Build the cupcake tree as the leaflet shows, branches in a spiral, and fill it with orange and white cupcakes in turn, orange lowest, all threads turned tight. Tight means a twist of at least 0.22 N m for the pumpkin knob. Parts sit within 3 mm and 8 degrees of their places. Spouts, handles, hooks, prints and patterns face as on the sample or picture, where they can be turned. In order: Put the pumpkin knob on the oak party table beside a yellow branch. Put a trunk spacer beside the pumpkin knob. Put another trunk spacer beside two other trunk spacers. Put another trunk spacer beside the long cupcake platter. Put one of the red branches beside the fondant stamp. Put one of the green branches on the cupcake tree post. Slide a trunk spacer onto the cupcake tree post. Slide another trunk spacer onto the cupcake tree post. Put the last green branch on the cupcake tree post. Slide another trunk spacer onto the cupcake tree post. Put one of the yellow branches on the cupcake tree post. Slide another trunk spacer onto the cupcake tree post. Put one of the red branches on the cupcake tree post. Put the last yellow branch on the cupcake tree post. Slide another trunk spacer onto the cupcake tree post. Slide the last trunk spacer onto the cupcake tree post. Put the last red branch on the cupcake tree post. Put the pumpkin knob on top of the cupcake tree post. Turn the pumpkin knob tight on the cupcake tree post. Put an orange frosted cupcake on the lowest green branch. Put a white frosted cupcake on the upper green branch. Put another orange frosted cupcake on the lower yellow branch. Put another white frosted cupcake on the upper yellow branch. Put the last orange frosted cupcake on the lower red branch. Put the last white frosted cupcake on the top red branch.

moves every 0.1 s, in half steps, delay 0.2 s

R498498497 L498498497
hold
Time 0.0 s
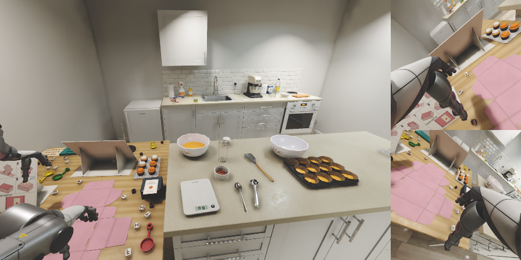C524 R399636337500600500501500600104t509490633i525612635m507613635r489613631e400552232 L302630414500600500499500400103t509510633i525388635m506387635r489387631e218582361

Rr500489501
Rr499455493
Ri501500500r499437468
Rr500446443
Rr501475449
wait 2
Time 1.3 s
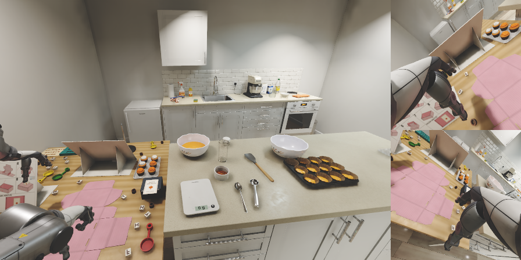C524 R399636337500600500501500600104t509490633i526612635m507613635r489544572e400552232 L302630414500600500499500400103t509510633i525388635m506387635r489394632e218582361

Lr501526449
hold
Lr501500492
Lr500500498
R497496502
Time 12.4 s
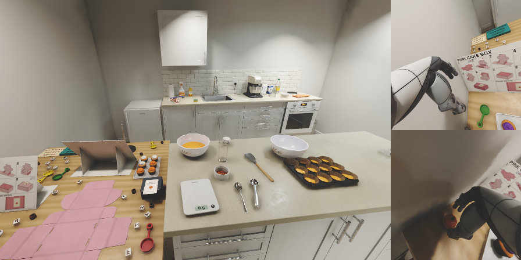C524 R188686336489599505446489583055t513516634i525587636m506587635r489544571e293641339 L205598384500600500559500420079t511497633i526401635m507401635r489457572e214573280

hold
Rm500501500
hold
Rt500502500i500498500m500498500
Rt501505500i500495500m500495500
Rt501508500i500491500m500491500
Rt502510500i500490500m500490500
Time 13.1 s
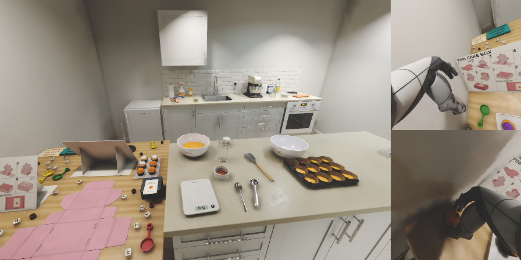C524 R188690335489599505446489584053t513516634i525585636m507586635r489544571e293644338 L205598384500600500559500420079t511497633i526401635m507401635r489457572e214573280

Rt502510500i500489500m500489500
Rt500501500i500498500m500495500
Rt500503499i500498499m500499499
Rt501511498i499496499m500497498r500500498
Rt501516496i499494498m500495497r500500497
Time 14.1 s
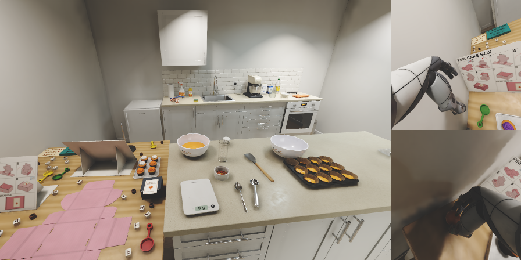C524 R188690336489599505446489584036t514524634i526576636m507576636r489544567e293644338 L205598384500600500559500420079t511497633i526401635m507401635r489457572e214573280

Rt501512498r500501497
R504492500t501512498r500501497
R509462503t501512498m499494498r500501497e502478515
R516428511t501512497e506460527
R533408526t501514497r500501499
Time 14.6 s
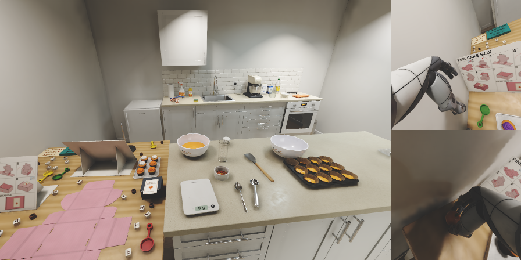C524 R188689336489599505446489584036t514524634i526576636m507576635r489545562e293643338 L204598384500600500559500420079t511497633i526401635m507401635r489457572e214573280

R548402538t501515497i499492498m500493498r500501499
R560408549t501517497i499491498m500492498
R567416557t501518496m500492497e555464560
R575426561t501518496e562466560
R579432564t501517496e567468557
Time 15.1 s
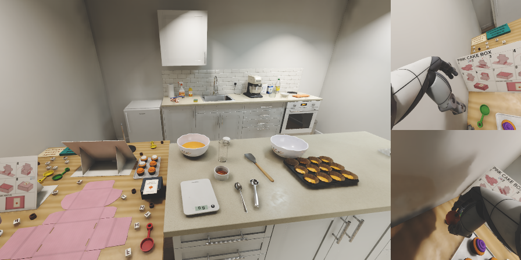C524 R199665345488599506446489583035t514524634i525576636m507575635r489546560e301633350 L205598384500600500559500420079t511497633i526401635m507401635r489457572e214573280

R583438566t501517496
R584442568t501517496i499490498
R585448569t501517496
R586450571t501517496
R587456573499500498500t501517496e588476537
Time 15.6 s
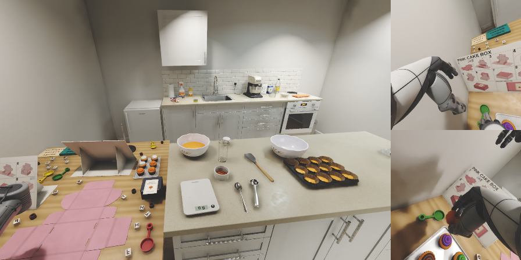C524 R221648363488599506446489583035t514524634i526576636m507575635r489546560e321626365 L205598384500600500559500420079t511497633i526401635m507401635r489457572e214573280

R586458571t501517496e589476531
R589460572t501517496e587478525
R589464572t501517496
R589468572t501517496
R589470572t501517496
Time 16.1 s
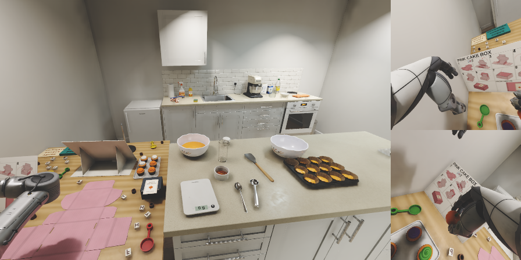C524 R245637382488599505446489583035t514524634i526576636m507575635r489546560e346620374 L205598385500600500559500420079t511497633i526401635m507401635r489457572e214573280

R590476573t501517496
R586482571t501517496e583484499
R573498558t501517496
R555508541t501517496 L500498496
R527508520t501517496
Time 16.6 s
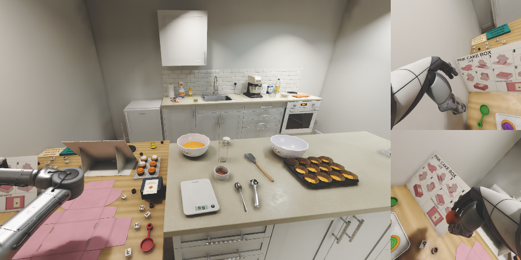C524 R270631402488599505446489583035t514524634i526576636m507575635r489546560e371616376 L205598385500600500559500420079t511497633i526401635m507401635r489457572e214573280

R508502505t500515497i499492498m500494498
Rt500513497
Rt500512498i499493498m500495499
Rt500512498
Rt500512498
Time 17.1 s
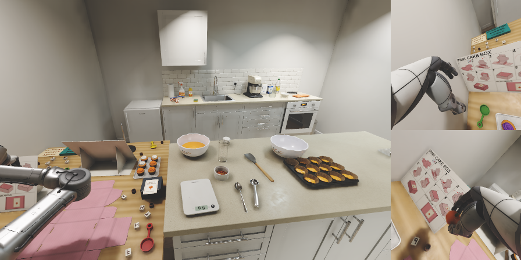C524 R275633407489599505446490583035t514524634i526576636m507575635r489546560e379616375 L205598385500600500559500420079t511497633i526401635m507401635r489457572e214573280

R498498497t500512497
R497496495t500513497
Rt500513497
R498498494t500512498
R500498496t500512498
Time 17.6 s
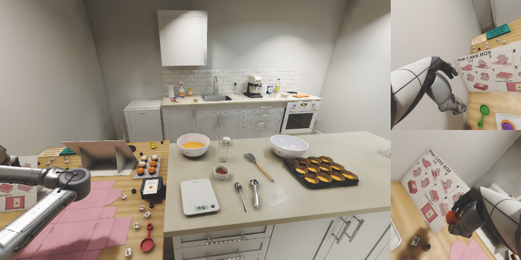C524 R275632406489599505446490583036t514524634i526576635m507576636r489546560e379616375 L205598385500600500559500420079t511497633i526401635m507401635r489457572e214573281

Rt500512498
R501494497t500512498e496498500 L500494496e504500507
R501482497t500512498e496486500 L500484496e504490507
R500468496t500512498e496474500 L501468494e505476508
R500454496t500512498e494462502 L501454494e508464509
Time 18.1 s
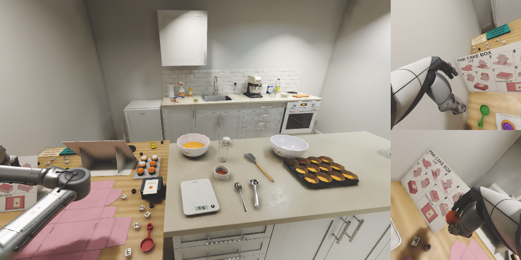C524 R275632406489599505446490583036t514524634i526576635m507576636r489546560e379616375 L205597385500600500559500420079t511497633i526401635m507401635r489457572e214573281

R500444496t500513498e491456501 L501446494e513456509
R501450497t500513498e494460502 L501452494e511460510
R501460497t500512498e494464502 L500460496e508466509
R499466498t500512497e496468500 L498466497e504470507
R498462497t500512497e496466500 L500464496e504468507
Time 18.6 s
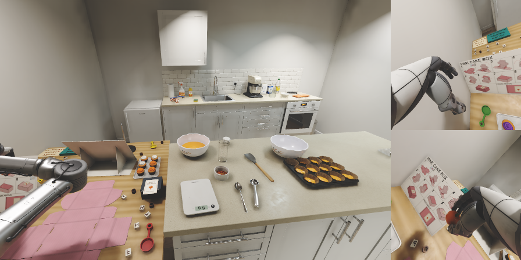C524 R275620406489599505446489583036t514524634i526576635m507576636r489546560e378605375 L205585384500600500559500420079t511497633i526401635m507401635r489457572e215562281

R500460496t500512498e496466500 L501462494e505468508
R501460494t500512498e496466500 L501460494e507466507
R501462497t500512498e496468500 L500462496e505468508
R501472497t500513498e497470499 L500472496e500472507
R500486496t500513498 L500488496e499486506
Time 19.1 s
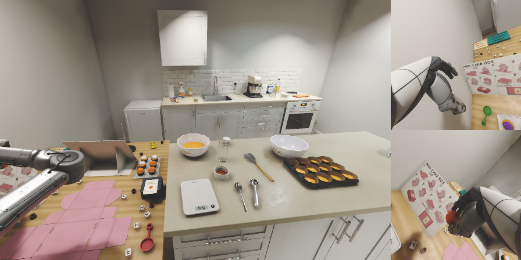C524 R275610406489599505446489583036t514524634i526576635m507576636r489546560e378595375 L205575385500600500559500420079t511497633i526401635m507401635r489457572e215552281

Rt500512498
Rt500512498
R499494498t500512498
Rt500513498
Rt500513497 L501496494
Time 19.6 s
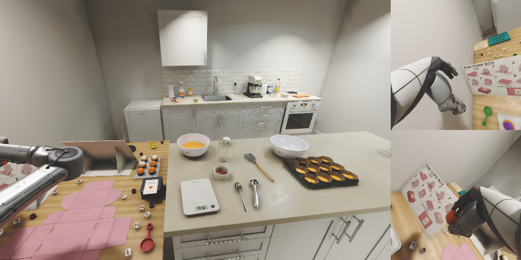C524 R275608406489599505446490583036t514524634i526576635m507576636r489546560e379591375 L205573385500600500559500420079t511497633i526401635m507401635r489457572e213548280

Rt500513497 B503497499
Rt500512497 B508490498
Rt500512498m500494498 B515482497
Rt500512498 B521475495
Rt500512498 B527468493
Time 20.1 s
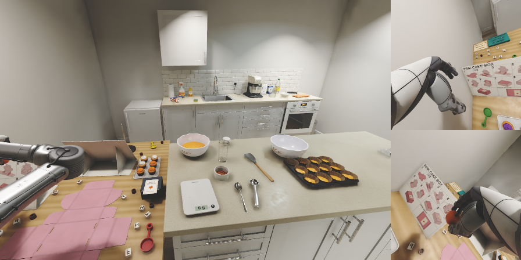C524 R276606409489599506446489584036t514524634i526576635m507576636r489546560e380591377 L206572387500600500559500419079t511497633i526401635m507401635r489457572e214548283

Rt500513497 B532462492
Rt500513497m500495498 B536457491
R503498498t500513497 B538454490
Rt500512498 B541450489
Rt500512498 B542449489
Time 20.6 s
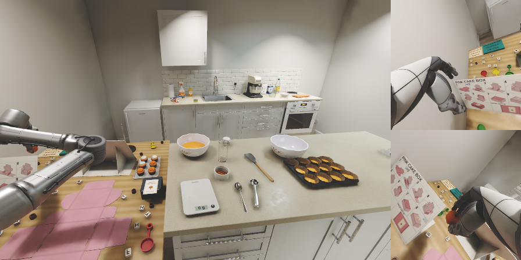C524 R288607437489599506449490585036t514524634i526576635m507576635r489546560e389591399 L217573418500600500557500418079t511497633i526401635m507401635r489457572e222548310

Rt500512498 B543448489
Rt500513498 B542449489
Rt500513498 B540451489
Rt500513498 B538454490
Rt500513498 B535458491
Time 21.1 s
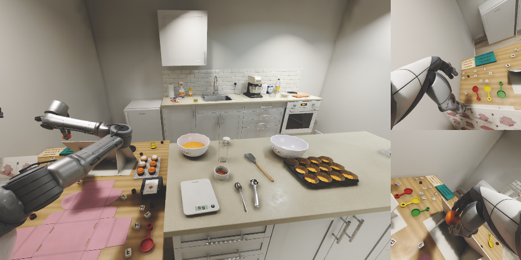C524 R306608474489599506452490587036t514524634i526576635m507576635r489546560e406591431 L235573458500600499553500415079t511497633i526401635m507401635r489457572e234548349

Rt500513498 B531463492
Rt500513498 B525470493
Rt500513498 B520476495
Rt500513497 B514483496
Rt500513497 B508491498
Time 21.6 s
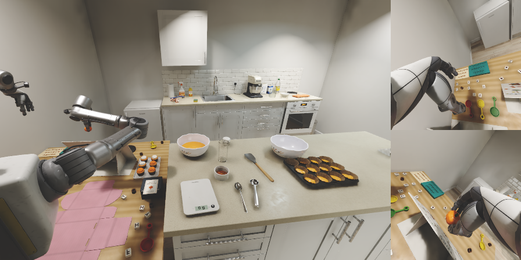C524 R321608501489599506455490589036t514524634i526576635m507576635r489546560e420591456 L249573487500600499550500414079t511497633i526401635m507401635r489457572e245547380

Rt500513497
Rt500513498
Rt500512498
Rt500513498
Rt500513497
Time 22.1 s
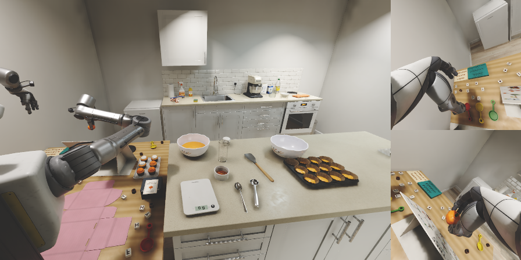C524 R323607504489599506456489589036t514524634i526576635m507576635r489546560e423591462 L250572490500600500550500413079t511497633i526401635m507401635r489457572e247547386

Rt500513497
Rt500513497
Rt500513498
Rt500513498
Rt500513498
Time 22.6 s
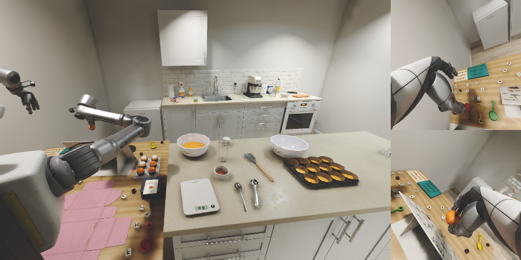C524 R323607505489599506456490589036t514524634i526576635m507576635r489546560e423591461 L251573491500600500550500413079t511497633i526401635m507401635r489457572e248548387

R506494513t500513497
R521484544t500513497
R535478573500504500500t500513497
R549482592500506500500t500513497
R559492600501508502500t500515496i499492498m500493498
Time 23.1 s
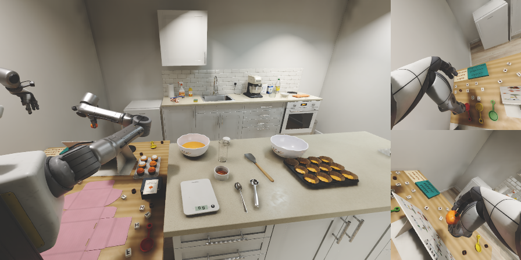C524 R325606509489599506455490589036t514524634i526576635m507576635r489546560e423590461 L251573491500600500550500413079t511497633i526401636m507401635r489457572e248548386

R565506598503510501500t501517496i499491498
R569520593502510499500t501518496m499492498
R574534586502510499500t501517496e508510497
R576546577503512501500t501517496e512512497
R580558570503514501500t501517496
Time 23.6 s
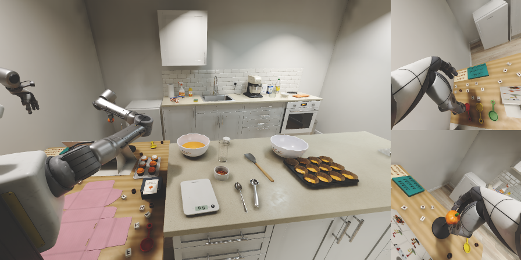C524 R344607538490599506463491592035t514524634i526576635m507575635r489546560e426589461 L251573491500600500550500413079t511497633i526401635m507401635r489457572e248548386

R581564560503512501500t501517496
R581572553502512499500t501517496
R580576546502514499500t500517496
R580580539502514499500t500517496
R580584532502514499500t500517496
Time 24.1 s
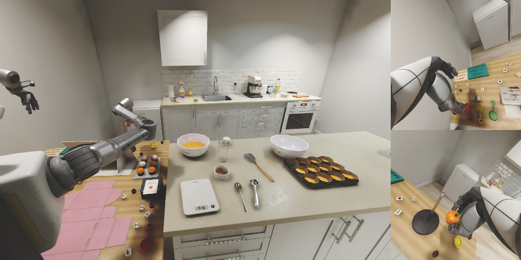C524 R366625556491599507474490596035t514524634i526576635m506575635r489546560e431594458 L251573491500600500550500413079t511497633i526401635m507401635r489457572e248548386

R580584525503512501500t500517496
R581586522503512501500t500517496
R582586516502512499500t500517496
R580586510500512500500t500517496e507532488
R581586508500512500500t500517496e503532491
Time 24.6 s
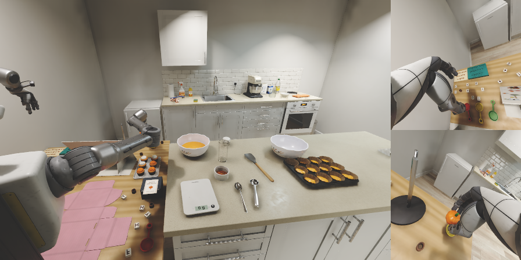C524 R388649565491599509485490598035t514524634i526576635m506575635r489546560e436604455 L251573491500600500550500413079t511497633i526401635m507401635r489457572e248548386

R581586505502510499500t500517496e501536490
R580586499502510499500t500517496i499490498
R578578495502508499500t500517496m500492497
R567566493502506499500t500517496
R545544493t500517496
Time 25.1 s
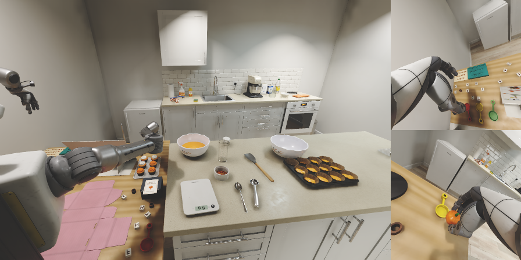C524 R411674566492599510495490599035t514524634i526576635m506575635r489546560e440613451 L251573491500600500550500413079t511497633i526401635m507401635r489457572e248548386

R520518494500502500500t500517497
R502500496500502500500t500515497i499492498m500494498
Rt499512498i499493499m500495499
Rt499512498
Rt499512498
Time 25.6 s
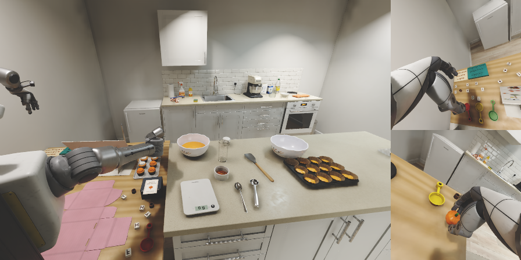C524 R419682566492599510497490599035t514524634i526575635m507575635r489546560e440618449 L251573491500600500550500413079t511497633i526401635m507401635r489457572e248548386

Rt499512497
R500494496t500512497
Rt500513497m500495498
Rt499512498i499493498
Rt499512498
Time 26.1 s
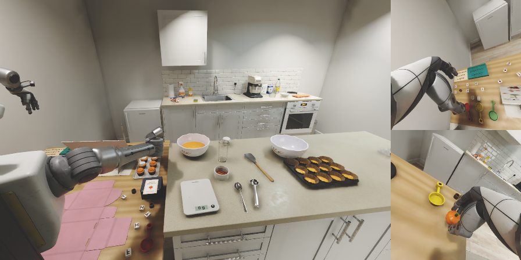C524 R419682566493599510497490599036t514524634i526576636m507575636r489546560e440618449 L251573491500600500550500413079t511497633i526401635m507401635r489457572e248548386

Rt499512498
Rt500513498
R500510496t500513498
R500524496t500513498
R498532494t500513498
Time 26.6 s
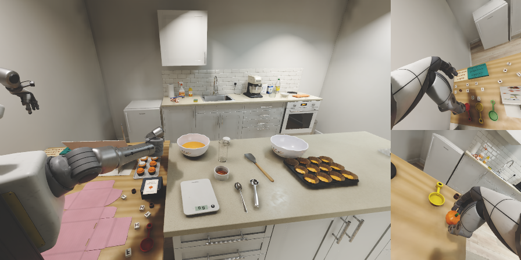C524 R419682566493599510497490599036t514523634i526575635m507575635r489546560e440617449 L251573491500600500550500413079t511497633i526401635m507401635r489457572e248548386

R498530494t500513498
R500516496t500513497
Rt500513497
Rt500513497
Rt499512498
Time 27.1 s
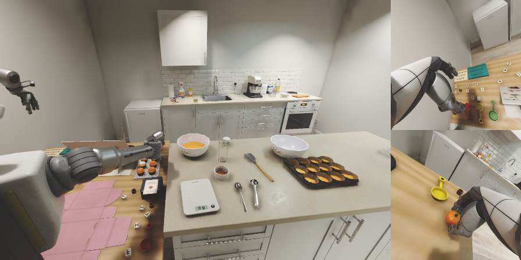C524 R419690566492599510497490599036t514524634i526576635m507575635r489546560e437621449 L251573491500600500550500413079t511497633i526401635m507401635r489457572e248548386

Rt500510498i499494499m500496499
Rt500504500i500498500m500498500
Rt500500499i500501500m500501500
Rt500499500
Ri500501500m500501500
Rt500499500i500501500m500501500
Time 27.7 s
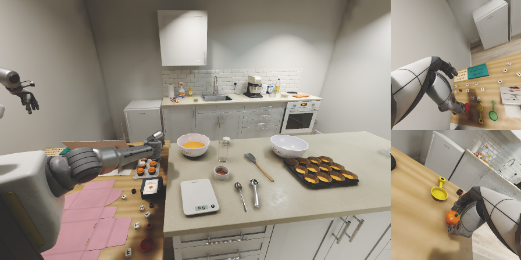C524 R419690566493599510497490599037t514523634i526577636m507576636r489546560e437621450 L251573491500600500550500413079t511497633i526401636m507401635r489457572e248548386

Rt500498500i500503500m500503500
Rt499495500i500507500m500507500r500499503
Rt499492500i500509500m500509500r500498506
Rt499492500i500509500m500510500r500497507
Rr500498507
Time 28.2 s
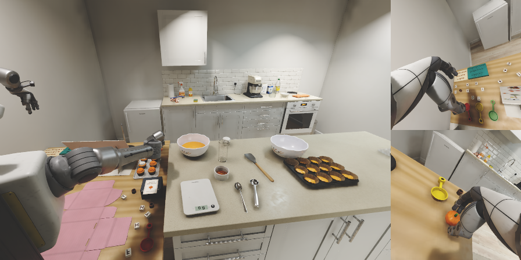C524 R419689566493599510497490599047t513519634i526582636m507582636r489546562e437621450 L251573491500600500550500413079t511497633i526401636m507401635r489457572e248548386

Rr500499505
hold
Rr500500502
R497492495
R494464494
R488428493499500498500
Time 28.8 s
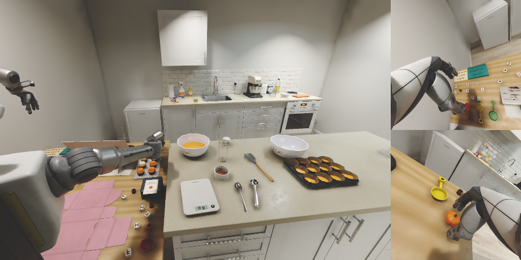C524 R419689566493599510497490599061t512512634i526589636m507590636r489543570e437621450 L251573491500600500550500413079t511497633i526401635m507401635r489457572e248548386

R484400489496502498500
R480384487493504497500e516440511
R478380481491506494500
R477382475488506493500
R476382470486506493500
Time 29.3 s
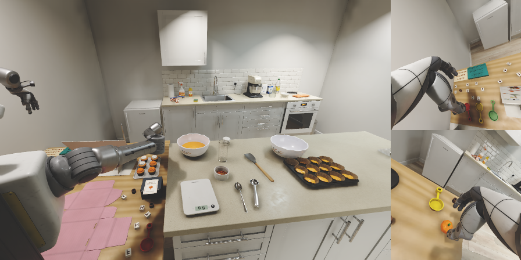C524 R416670565495600508499492600061t512512634i526589636m507590636r489543571e444611449 L251573491500600500550500413079t511497633i526401635m507401635r489457572e248548386

R479384464485508491500
R482386457485508491500
R485388450486508493500e494444509
R489390443488506493500e504442502
R495392437491500494500
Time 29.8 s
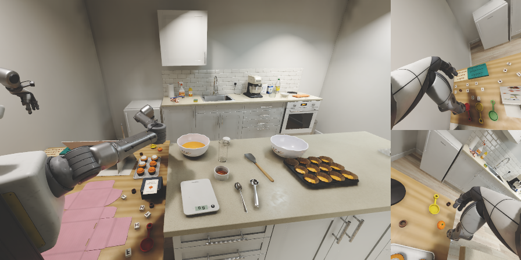C524 R411639556502600497506503600061t512512634i526589636m507590636r489543571e446595451 L251573491500600500550500413079t511497633i526401635m507401635r489457572e248548386

R504398429493492497500
R511404421496488500500
R523414414500484504500
R531428407503482508500
R538446397505478511500
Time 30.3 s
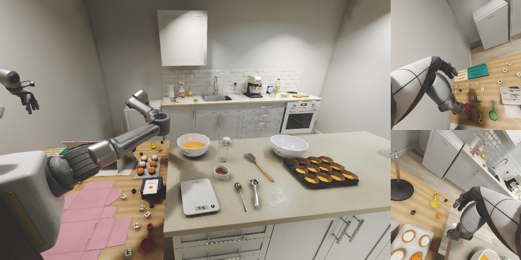C524 R410611539507599491504509600061t512512634i526589636m507590636r489543571e455580445 L251573491500600500550500413079t511497633i526401635m507401635r489457572e248548386

R541464390507476515500
R538488388506470517500e547354351
R530512388503466519500e517370363
R524530397499464520500
R514546408496460519500
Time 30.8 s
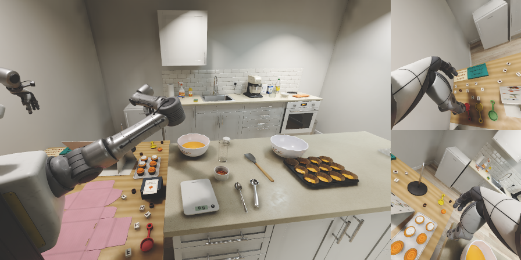C524 R419600512498600498481501598061t512512634i526589636m507590636r489543571e474550412 L251572491500600500550500413079t511497633i526401636m507401635r489457572e248548386

R504558417492456517500
R496562424491454515500
R487564428491452513500
R476566430489450509500
R471568436488450508500
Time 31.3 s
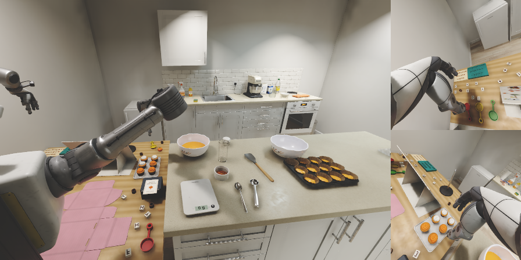C524 R421613487485598492445498584061t512512634i526589636m507590636r489543571e477540392 L251573491500600500550500413079t511497633i526401635m507401635r489457572e248548387

R467568441490450506500
R464570444492448505500
R461572447491448504500
R462574448491450504500
R462580448491452504500
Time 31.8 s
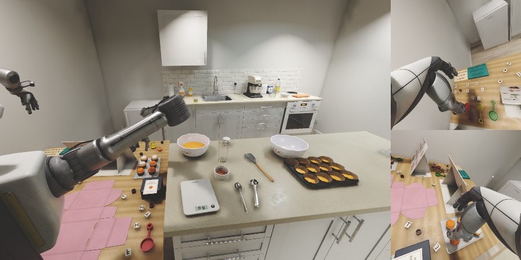C524 R413632469486596476413499549061t512512634i526589636m507590636r489543571e479549400 L251573491500600500550500413079t511497633i526401636m507401635r489457572e248548387

R464584452491454501500
R470590453493456500500
R478596455494460499500
R486600456494464499500
R495588466496472500500
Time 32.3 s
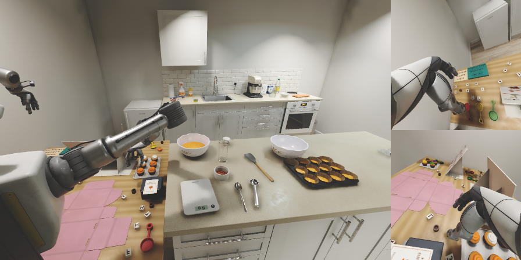C524 R404655456497593464400500506061t512512634i526589636m507590636r489543571e474560418 L251573491500600500550500413079t511497633i526401635m507401635r489457572e248548387

R503572475497482499500
R504540483
R500512493502498499500
hold
hold
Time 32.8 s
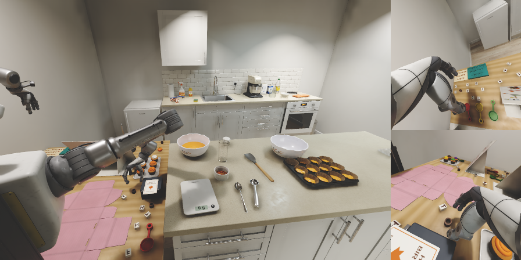C524 R403677448506592461401500484061t512512634i526589636m507590636r489543571e469572430 L251573491500600500550500413079t511497633i526401635m507401635r489457572e248548386

hold
hold
hold
R500498500
hold
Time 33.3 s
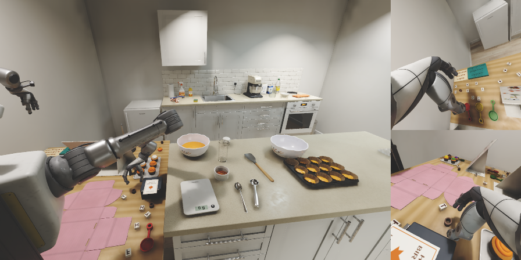C524 R403677448506592461401500484061t512512634i526589636m507590636r489543571e469572430 L251573491500600500550500413079t511497633i526401635m507401635r489457572e248548387

hold
hold
R493514485t501503500i500497500m500497500
R488530474t501507500i500494500m500493500
R490538478t502510500i500491500m500490500
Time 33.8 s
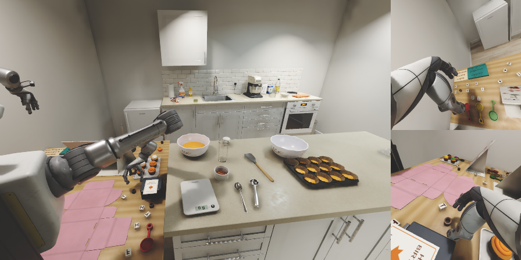C524 R403677448506592461401500484061t512512634i526589636m507590636r489543571e469572430 L251573491500600500550500413079t511497633i526401635m507401635r489457572e248548386

R495542484t502511500i500489500m500489500
R496542491t502510500i500489500m500489500e484528522
R500538496t502509501i500489500m500489500
R499522498t501509501i500493500
Rt501505500i500493500m500494500
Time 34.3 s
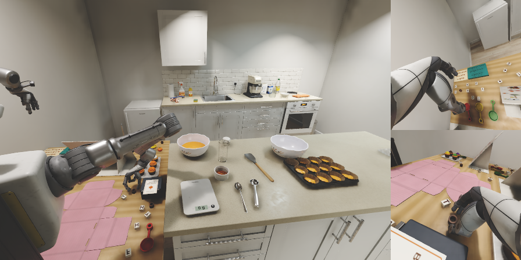C524 R401689444506592461401500483033t514526634i526575636m507575636r489543571e467578434 L251573491500600500550500413079t511497633i526401635m507401635r489457572e248547386

Rt501504500m500496500
Rt500504499i499497499m500498499
R501492497t501510497i499496498m500497498r500501498
R499462503500502500500t501514496i499494498m500496498r500500497
R500426507500508500500t501512496r500500497
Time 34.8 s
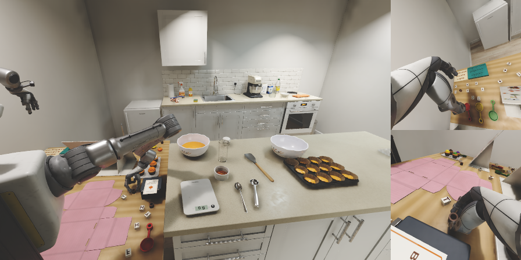C524 R401691444506592461401500484021t515531635i526568636m507567636r489543571e466580435 L251573491500600500550500413079t511497633i526401635m507401635r489457572e248547386

R501404521500518500500t501513496i499492498m499495498r500500497
R501396539500530500500t501515495i498490497m499493497r500500497
R503404560500536500500t501517495i498489497m499492497r500500497
R504416573500540500500t501518494i498488496r500501497
R504432588498542501500t501518494r500501497
